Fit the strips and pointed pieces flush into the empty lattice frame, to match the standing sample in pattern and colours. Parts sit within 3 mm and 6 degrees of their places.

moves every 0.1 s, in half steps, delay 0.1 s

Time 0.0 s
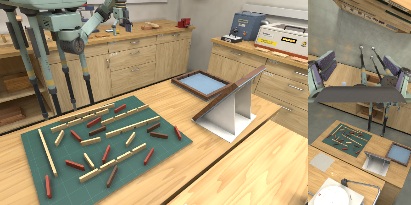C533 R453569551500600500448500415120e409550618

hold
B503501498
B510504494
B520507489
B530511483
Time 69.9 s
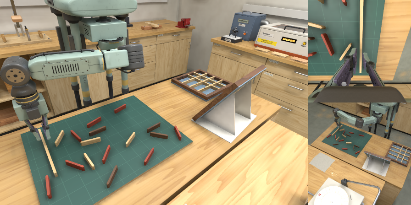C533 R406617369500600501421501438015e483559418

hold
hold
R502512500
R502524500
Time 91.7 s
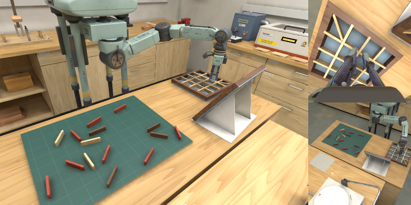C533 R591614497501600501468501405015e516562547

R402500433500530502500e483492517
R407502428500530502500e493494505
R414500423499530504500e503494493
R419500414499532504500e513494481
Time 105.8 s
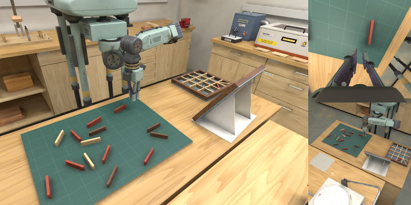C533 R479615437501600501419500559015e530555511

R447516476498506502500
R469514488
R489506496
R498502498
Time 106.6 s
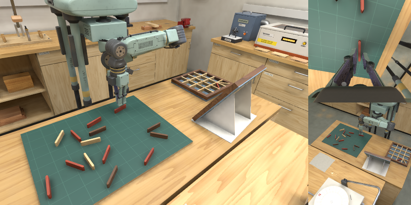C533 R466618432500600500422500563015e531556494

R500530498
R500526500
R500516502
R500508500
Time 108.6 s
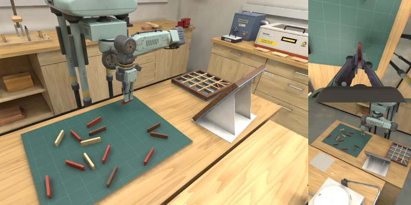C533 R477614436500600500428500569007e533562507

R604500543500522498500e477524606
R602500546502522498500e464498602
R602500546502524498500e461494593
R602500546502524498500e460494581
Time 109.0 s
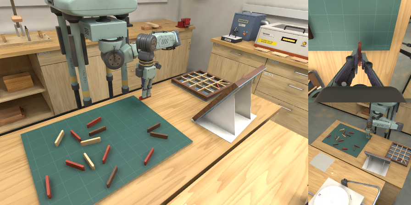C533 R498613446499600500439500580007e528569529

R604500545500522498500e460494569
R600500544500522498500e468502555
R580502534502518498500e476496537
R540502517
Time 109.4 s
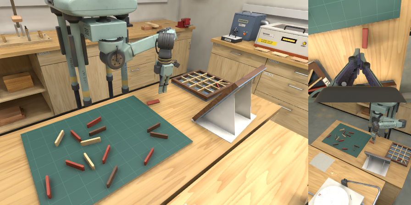C533 R519613455499600500453500589000e520569544

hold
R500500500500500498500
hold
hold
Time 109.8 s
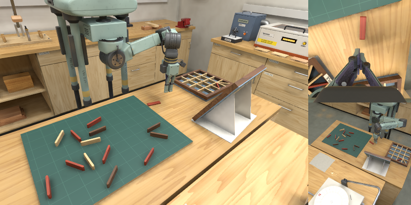C533 R524613458500600500457500590000e519568546

hold
R485500497500500500528
R470502491
R450504485500502500500
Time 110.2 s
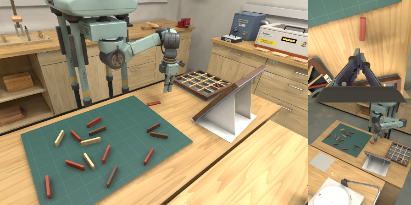C533 R522613457500600500457500590000e519568546

R435510482e509488482
R435522482500502500500e510492480
R444532484500502500500e512500479
R466536490e510510488
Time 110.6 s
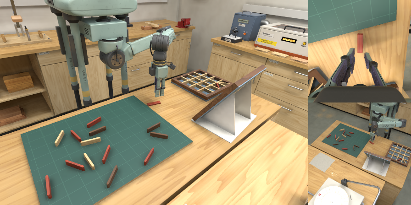C533 R508618453501600500458500591028e521566542

R487530496e506510497
R498518498e502508502
Re500504502
hold
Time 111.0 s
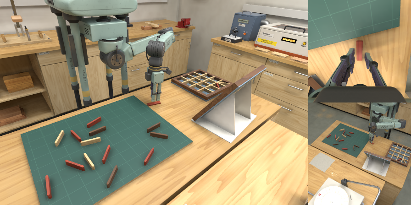C533 R507622452501600500459500591028e522568541

hold
R502508502
R502518502
R502526502
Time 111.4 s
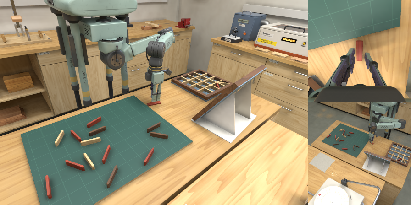C533 R507623453501600500459500591028e522568541

R500526500
R500524500
R500520500
R500512500
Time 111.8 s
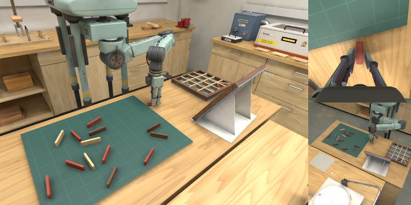C533 R507628453500600500459500591028e523571541

R500506500
hold
hold
R500500500500500500484
Re498492500
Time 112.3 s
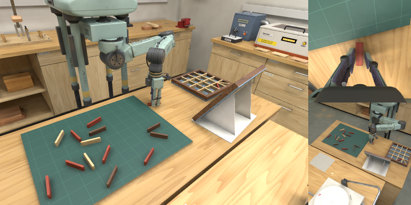C533 R507630453501600500459500591028e523572541

hold
hold
hold
hold
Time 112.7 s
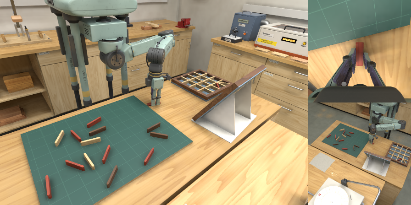C533 R507630453500600500459500591019e523571541

R500496500
R500480500500500500490
R500464500500502500500
R497458496500514502500
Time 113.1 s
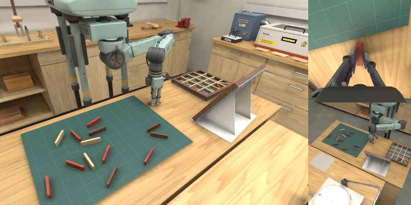C533 R507628453501600500459500591019e523571541

R495460493500526502500
R492472491500532500500
R490484492500534500500e507498484
R490492492500536500500e509504482
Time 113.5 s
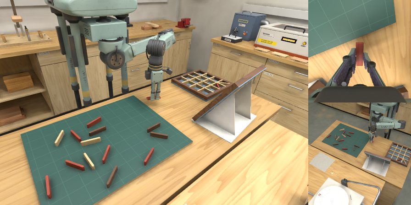C533 R506620451500600500473500596019e523569540

R492494491500536500500e509506484
R492496491500536500500
R492496491500536500500
R492498491500536500500
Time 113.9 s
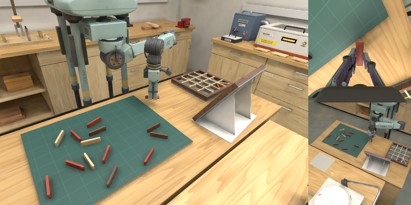C533 R504618450500600500500500600019e525570536

R492500491500536500500
R492500491500536500500e509510482
R490500492500536500500e507504482
R490500490500536500500e504490487
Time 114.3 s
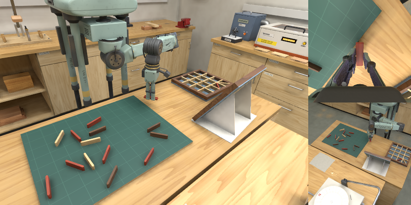C533 R503618448500600500526500597019e528574533

R492502489500536500500e499476492
R492502491500536500500e500484492
R490502492500538500500e506502489
R490504492500536500500e510514486
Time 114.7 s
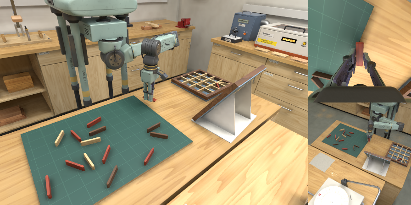C533 R501618446500600500550500586019e528571531

R492508491500536500500e509516484
R492510491500534500500e510518486
R493516493500530500500e508518486
R495524495500520500500e507520493
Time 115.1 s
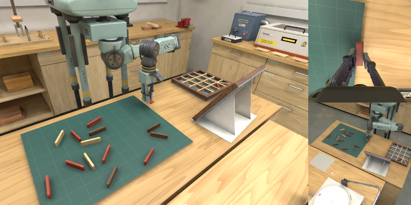C533 R499620444500600500572500570019e530574527

R498530498500510500500e504518497
R500522500
R500508500
hold
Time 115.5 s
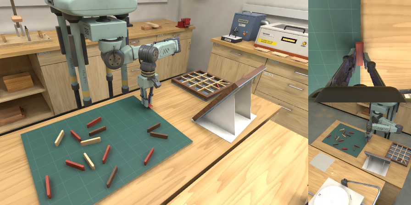C533 R498625443500600500578499563019e531577526

hold
R500504500
R500508500
R500508500
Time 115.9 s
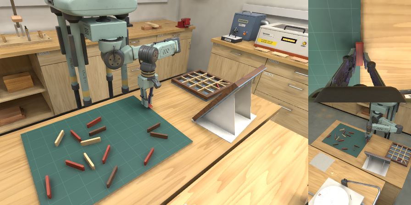C533 R498626443500600500578500563019e531577526

R500508500
hold
R500502500500500500515
hold
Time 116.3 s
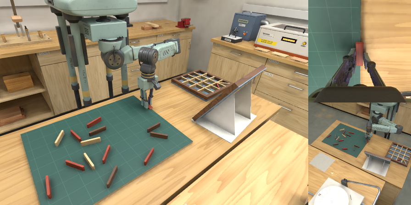C533 R498627443500600500578500563019e531578526

hold
hold
hold
R504500501
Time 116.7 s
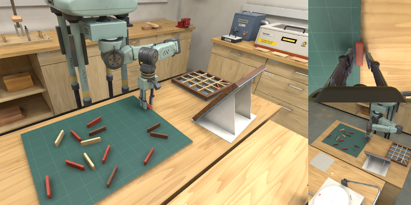C533 R498627443500600500578500563034e531578526

R507500505
R507500505
R505500505
hold
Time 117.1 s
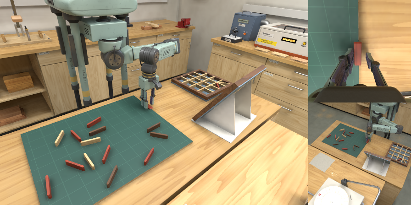C533 R499627444500600500578500563034e531579527

R502500502
R502500502
R502500502
R502500502
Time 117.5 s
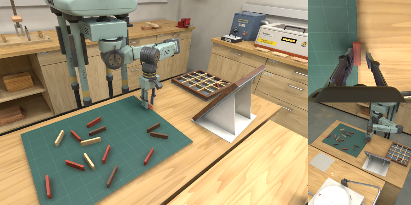C533 R500627445500600500578500563034e531579528

R502500502
R502500502
R502500502
hold
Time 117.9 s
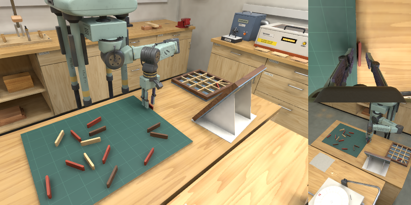C533 R501627445500600500578500563034e530579529

hold
hold
R500500500500500500496
hold
R498500500
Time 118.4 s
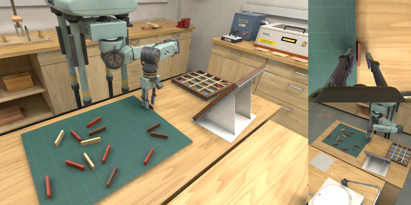C533 R501627445500600500578500563033e530580529

hold
R500500500500500500495
R500500498
hold
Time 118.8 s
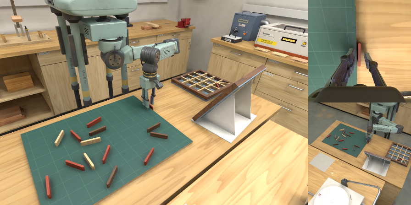C533 R501627445500600500578500563025e530580529

hold
R500500500500500500495
hold
hold
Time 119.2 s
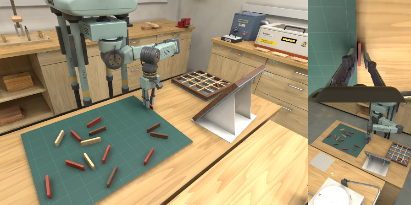C533 R500627445500600500578500563020e530579529

hold
R500500500500500500496
hold
R500500500500500500495
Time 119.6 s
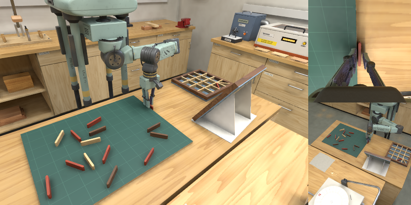C533 R500627445500600500578500563016e530579529

hold
R500500500500500500487
hold
hold
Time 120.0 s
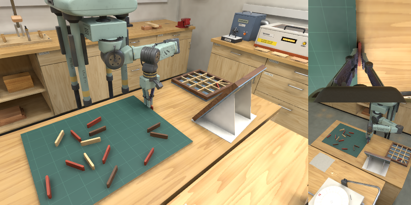C533 R500627445500600500578500563008e530579529

hold
hold
hold
R500480500
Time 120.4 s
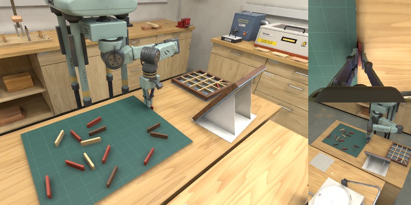C533 R500627445500600500578500563007e530579529

R503460504e496478501
R523446512500494500500e482450524
R547442522500488502500e470440544
R573456533500482502500e466466557
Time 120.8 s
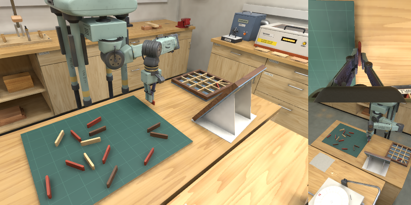C533 R505617447500600500575500566007e527571533

R589480542500478500500e461476562
R600494546500474500500e457474563
R600498546502474498500e467486549
R601500548502474498500e474500537
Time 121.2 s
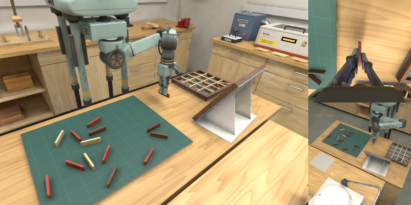C533 R522614455499600500564501577007e521567543

R600502546502476498500e483508528
R598500547500476498500e486508521
R600502546500476498500e490506514
R600502546502474498500e496506509
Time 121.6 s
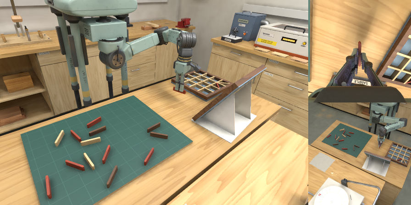C533 R543614465499600500550501587007e516569550

R600502546502474498500e500500500
R600500546502474498500e504504497
R600500546500476498500e507504493
R600502544500476498500e512502486
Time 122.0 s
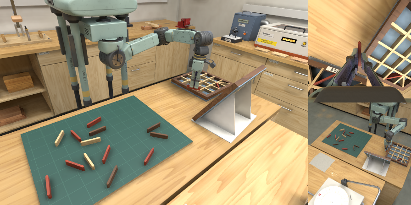C533 R564614476499600500532500595007e516569550

R600502544502476498500e514498479
R596506543502476498500e519502474
R589510540502478498500e521504472
R564518529502484498500e515510481
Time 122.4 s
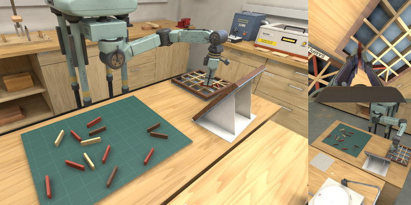C533 R584615486499600500515500599007e519570546

R540522517502490498500e510510488
R520516506502494498500
hold
R502500498500500498500
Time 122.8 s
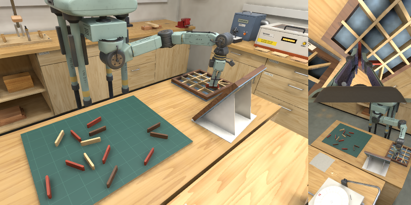C533 R592618489499600501508499600007e522572543

hold
hold
R500504500
R502508500498500498500
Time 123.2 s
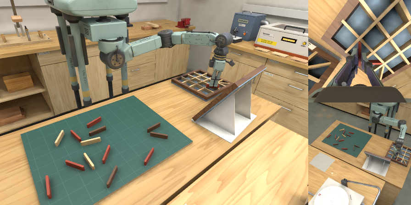C533 R592618489500600500509500600007e522572543

R502510500
R500510500
R500510498
R500510498
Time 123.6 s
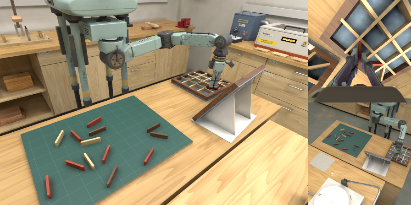C533 R592620489501600499509500600007e521573544

R500510500
R500510502
R500510502
R500510500
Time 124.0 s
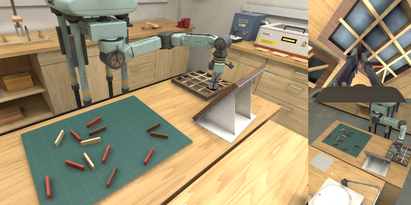C533 R592622489501600499509500600007e521574545

R500510500
R500510500
hold
R500500500500500500500
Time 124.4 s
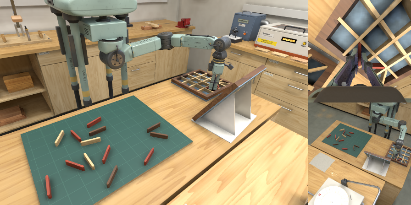C533 R592623489501600499509501600007e521575545

hold
hold
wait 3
R502500500500500500510
R502500498500500500505
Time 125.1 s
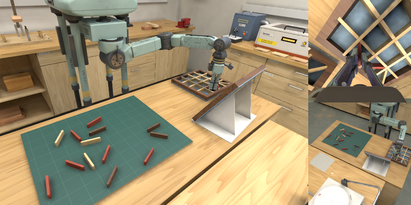C533 R592623489501600499509501600007e521575545

hold
hold
hold
R500502500
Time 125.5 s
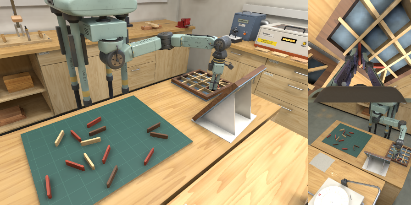C533 R592623489501600499509501600011e521575545

R500498500
R500490500
R500482498500502502503
R493474493500500500500
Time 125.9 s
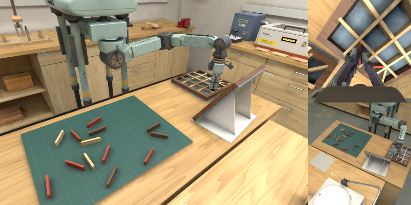C533 R592622489501600499509501600012e521575545

R481468485502498500500
R458472469502496500500
R433480449500494500500e491482508
R417488438500492502500e491484508
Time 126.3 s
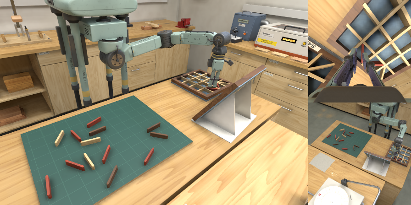C533 R588616485501600500508500600015e521572545

R412494433500490502500e494488503
R410500432498490502500e500494498
R410502432498490502500e503494493
R410500432498492502500e506488487
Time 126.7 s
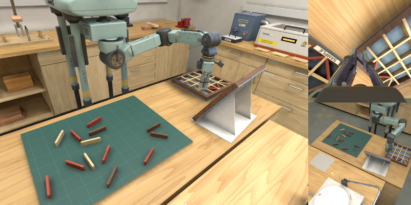C533 R570615472501600500501500600015e520569546

R409500430500492502500e510484478
R412500431500490500500e513486473
R409500430498490500500e516486464
R410500432498492502500e515482463
